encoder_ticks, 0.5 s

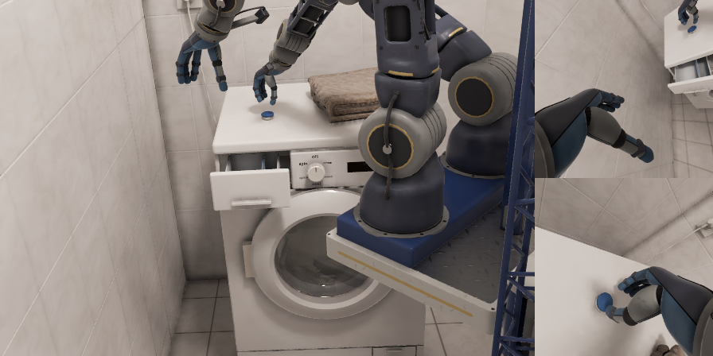R joints -2 53 -14 78 47 17 -44, 879 -181 908, -1 0 -100, 100 0 -1, 35, tips 13 18 104, 17 63 105, 4 69 105, -10 70 102. L joints 15 -3 -3 125 27 25 -40, 599 222 1124, 0 0 -100, -100 0 0, 81, tips 13 10 103, 18 -89 104, 3 -89 105, -11 -90 102. Torso joints 547. Camera -357 924 1500, 67 -59 -45, -68 -73 -7
2021,2654,1890,2936,2583,2244,1548,35,13,18,104,17,63,105,4,69,105,-10,70,102,2224,2010,2010,3470,2350,2336,1598,81,13,10,103,18,-89,104,3,-89,105,-11,-90,102,547

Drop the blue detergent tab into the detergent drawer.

2022,2664,1891,2930,2598,2239,1536,48,13,9,104,17,70,105,3,69,106,-10,71,102,2224,2010,2010,3469,2349,2336,1598,81,13,10,103,18,-89,104,3,-89,105,-11,-90,102,547
